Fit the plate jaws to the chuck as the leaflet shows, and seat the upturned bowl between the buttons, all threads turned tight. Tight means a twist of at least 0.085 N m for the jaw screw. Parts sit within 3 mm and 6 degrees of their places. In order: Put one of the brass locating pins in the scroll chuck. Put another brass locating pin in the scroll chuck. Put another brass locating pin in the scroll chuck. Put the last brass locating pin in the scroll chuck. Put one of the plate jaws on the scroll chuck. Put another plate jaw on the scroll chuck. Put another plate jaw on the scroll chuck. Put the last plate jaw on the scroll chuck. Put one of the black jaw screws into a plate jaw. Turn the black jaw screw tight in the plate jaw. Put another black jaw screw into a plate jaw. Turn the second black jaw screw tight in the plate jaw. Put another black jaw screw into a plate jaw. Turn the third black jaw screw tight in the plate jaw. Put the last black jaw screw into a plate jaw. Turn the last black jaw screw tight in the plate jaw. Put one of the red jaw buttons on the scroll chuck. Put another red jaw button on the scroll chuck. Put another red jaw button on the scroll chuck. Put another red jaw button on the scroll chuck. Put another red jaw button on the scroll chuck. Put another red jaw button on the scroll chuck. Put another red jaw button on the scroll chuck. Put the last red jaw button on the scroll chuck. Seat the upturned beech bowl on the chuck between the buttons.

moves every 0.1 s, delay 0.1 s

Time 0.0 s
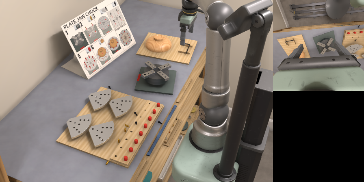C540 R564736625500600500459500409110e577660537

hold
R498496497
R494489492500500500490
R487494482
R478509472500500500492
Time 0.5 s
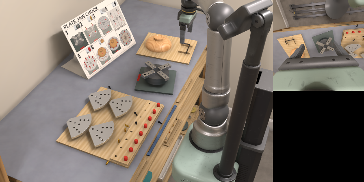C540 R562734622500600500459500409100e577659535

R473518465
R472520463500500500492
R472521463
R472521464500500500492
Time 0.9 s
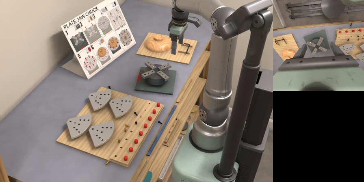C540 R550741607500600500459500409084e580658526

R472521464
R472521464499500500492
R472521464
R472521463500500501492
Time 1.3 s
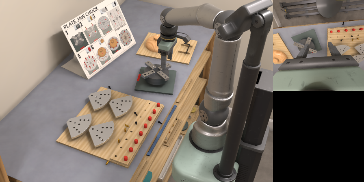C540 R538751591501600500458500409068e582658521

R472521463
R472521464500500500492
R472521464
R472521463499500500492
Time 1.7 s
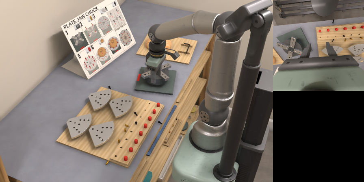C540 R525760575500600501458501409052e582658519

R472520463
R472521464500500501492
R472521464
R472521464500500501492
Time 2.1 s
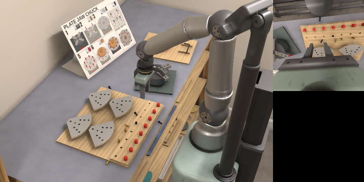C540 R513770559500600501458501409036e577658521

R472521464
R472521463499499500493
R472521464
R474523466
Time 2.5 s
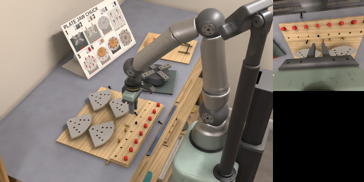C540 R499780541501600500459500409021e563660528

R481523475
R489522487
R496515495
hold
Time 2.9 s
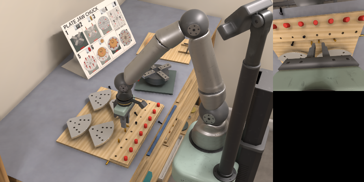C540 R493789534501600500459500409021e554662531

R501501500
R501500501
hold
hold
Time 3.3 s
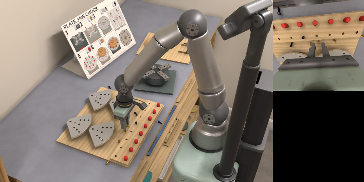C540 R493790534500600500459500409021e553663531

R500501500
R499506500
R499512501500501500500
R500513501
R500511500
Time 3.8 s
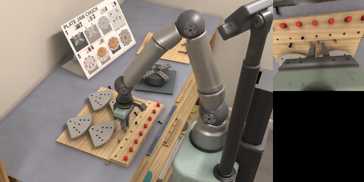C540 R493792534500600500458500409021e551664532

R500506500
R500502500
hold
R500500500500500500479
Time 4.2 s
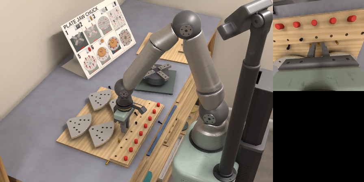C540 R493795534500600500458500409021e548665533

hold
hold
hold
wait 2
R501488501
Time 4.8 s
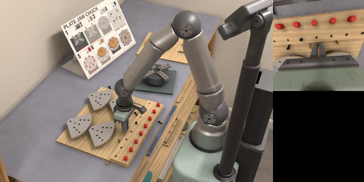C540 R493795534500600500458500409007e548665533

R502477504
R510475519
R517480535
R522485543
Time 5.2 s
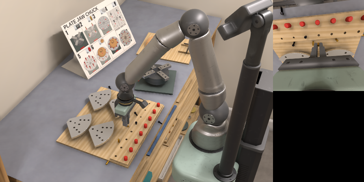C540 R495788537500600500458500409007e556662531

R523488545
R523490546
R524491546
R524491547
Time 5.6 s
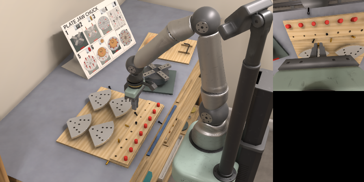C540 R505782557500600499458499409007e565660531

R524490547
R523490546
R523490546
R523490546
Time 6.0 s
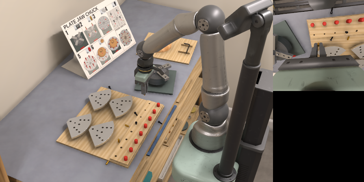C540 R515777577500600499458499409007e568660533

R524491546
R524491546
R523490546
R523490546
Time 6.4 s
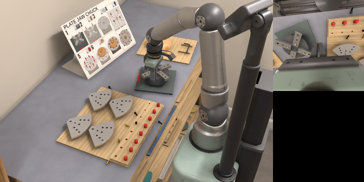C540 R526773598500600499458499409007e569661539

R523491546e503505522
R523491547
R524492546
R522500543
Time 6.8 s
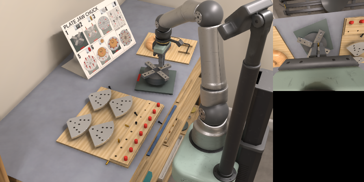C540 R537769619500600499458499409007e569663549

R519510538
R512518524
R504520509
R500512501
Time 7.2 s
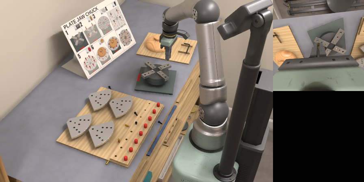C540 R545772634500600499458499409007e569668560

hold
R500500499
R500500500
hold
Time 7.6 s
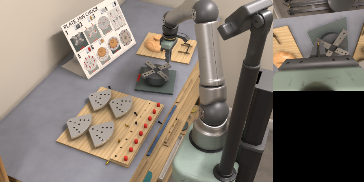C540 R545775634500600500458500409007e568668562

hold
hold
R500505500
R500510500
R500510500
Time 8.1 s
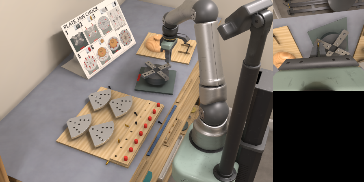C540 R545777635500600500458500409007e568669562

R500508500
R500507500
R500507500
R500504500
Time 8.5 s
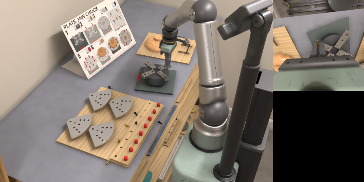C540 R545781634500600500458500409007e567670564

hold
hold
R500501500500500500510
hold
hold
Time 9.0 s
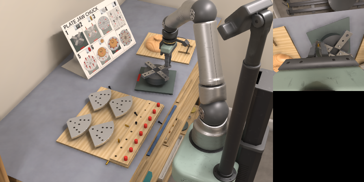C540 R545781634500600500458500409017e567670564

hold
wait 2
R499487499
R497477495
R490479480
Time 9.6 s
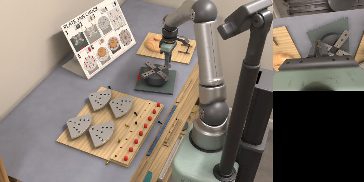C540 R544776633500600500458500409017e568668561

R482488464
R478496455
R477502453
R477505453
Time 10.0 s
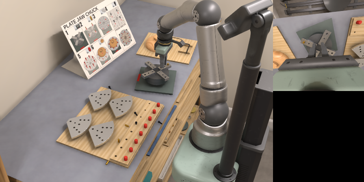C540 R536773618500600500458500409017e568664552

R476505453
R476504452
R477504452
R477504452
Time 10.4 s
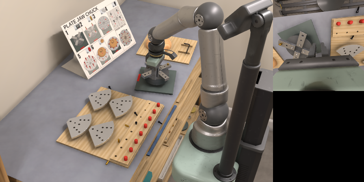C540 R526775597500600500458500409017e568661541

R476505453
R476505453
R477504453
R476504452
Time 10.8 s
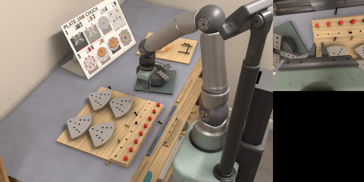C540 R515778576500600500458500409017e568660533

R476504452500500500503
R476505453
R477505453
R477505452
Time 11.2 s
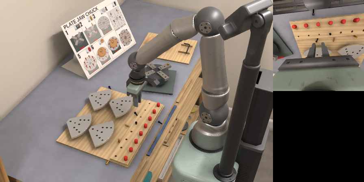C540 R505780555500600501458501409020e567659529

R476504452
R476504453
R476505453
R477508454
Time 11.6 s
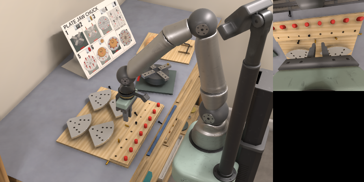C540 R494781534501600501458501409020e561660528

R479511458
R487516472
R494519487
R498513496
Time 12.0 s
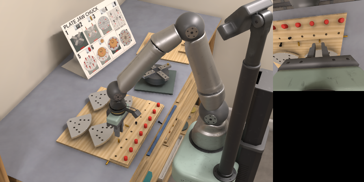C540 R487787519501600501458501409020e550663528

hold
hold
hold
hold
R500506501e495503506
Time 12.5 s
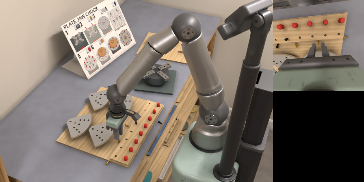C540 R487789518500600500458500409020e547664528

R500513501e491505507
R500514501e490505504
R500511499e491503501
R500506500
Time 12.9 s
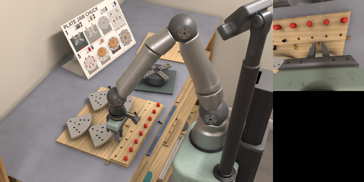C540 R487794519500600500458500409020e544666530

hold
R500500500
R500500500500499500480
hold
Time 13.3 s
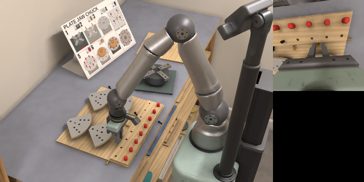C540 R487795519500600500458500409020e543667530

R500500500
hold
hold
hold
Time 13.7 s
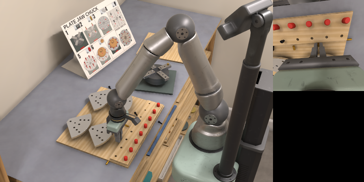C540 R487795519500600500459500409007e543667530

R500488501
R501477505
R506476520
R510481537
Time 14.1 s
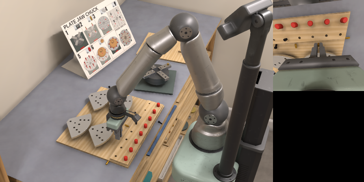C540 R487790519500600500459500409007e547665530

R513486546
R513491548
R513493550
R514492550
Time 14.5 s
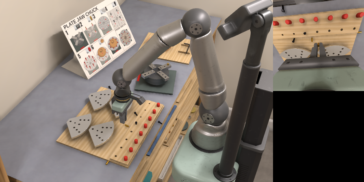C540 R492784538500600500459500409007e556662532

R514492550
R514492549
R513492550
R514492550
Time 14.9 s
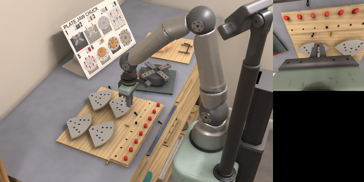C540 R498780560500600500459500409007e561661535

R514493550
R514493549
R513492550
R513492550
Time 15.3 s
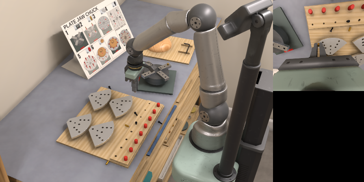C540 R504777582500600500459500409007e562662541

R514493550
R514493549
R513492549
R514492550
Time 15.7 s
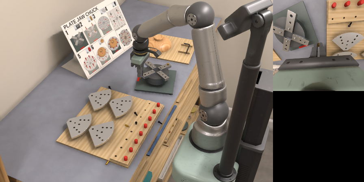C540 R510773604500600500459500409007e562664549

R514492550e502510526
R513493549
R513498548
R511504544
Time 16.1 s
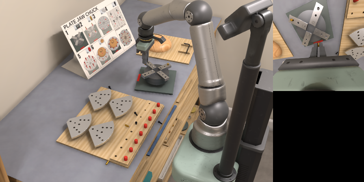C540 R517770626500600500459500409007e562669560

R508513529
R504518512
R501512503
hold
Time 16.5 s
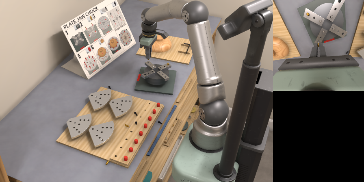C540 R520775639500600500459500409007e561674569

hold
hold
hold
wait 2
R499505499
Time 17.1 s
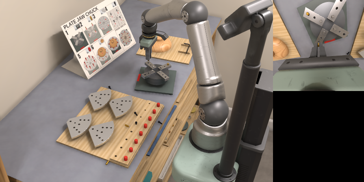C540 R520776639500600500459500409007e560675570

R499510499
R500510499
R500508500
R500508500
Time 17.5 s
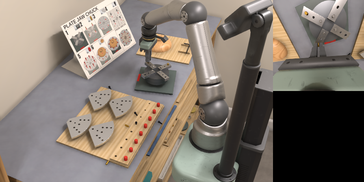C540 R520779639500600500459500409007e560675571

R500508500
hold
hold
R500501500500500500510
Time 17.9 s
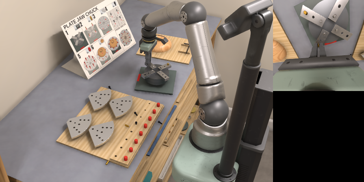C540 R520781639500600500459500409007e559676572

hold
hold
hold
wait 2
R500488500
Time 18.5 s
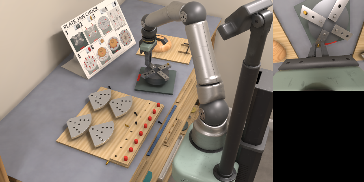C540 R520781639500600500459500409017e559676572

R499477497499501500500
R495475483498501497500
R491480468497501493500
R489491457496502490500
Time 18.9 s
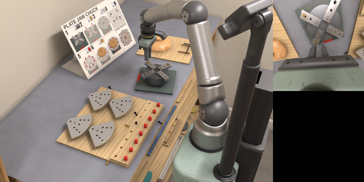C540 R519773634503600498458500409017e560673568

R489503453495502489500
R487509451494502489500
R487509451494503489500
R487509451494503489500
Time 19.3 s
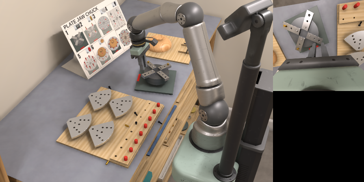C540 R512774610521597490454500411017e553671559

R487509450494502489500
R487509450494502489500
R487509451494502489500
R487509451493503490500
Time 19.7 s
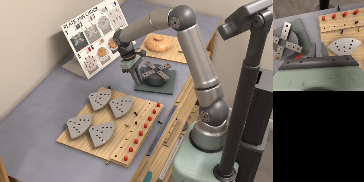C540 R507778588537591480452501413017e545673556

R488509451493503490500
R488509451494502489500e481510500
R487509451494502489500
R487508451493503490500
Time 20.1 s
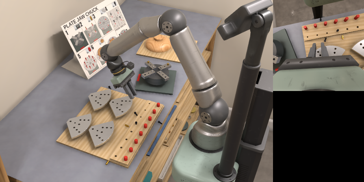C540 R501782567550582471448501414017e536677555

R486509451493502490500
R487511452494502490500
R489513456494502491500
R493515470495502495500
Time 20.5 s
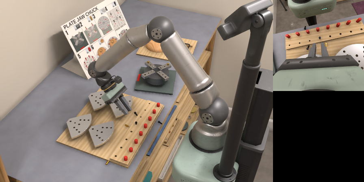C540 R496786548559572463446501416017e528682554

R496517486498501498500
R499512496
hold
hold
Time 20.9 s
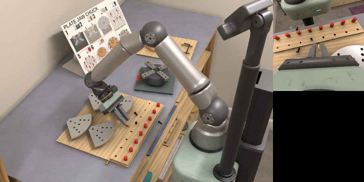C540 R495792542561568460445500416017e521687554

hold
hold
R500506501
R499511501
R499512500
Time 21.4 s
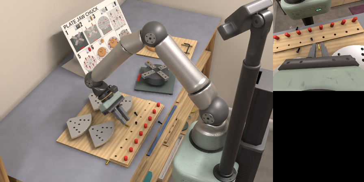C540 R495793542561568460445500416017e520689555

R500510500
R500506500
R500502500
hold
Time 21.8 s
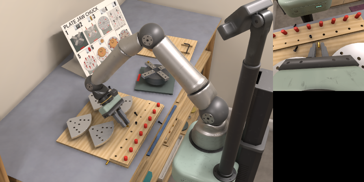C540 R494797542561568460445500416017e519690556

R500501500500500500483
hold
hold
hold
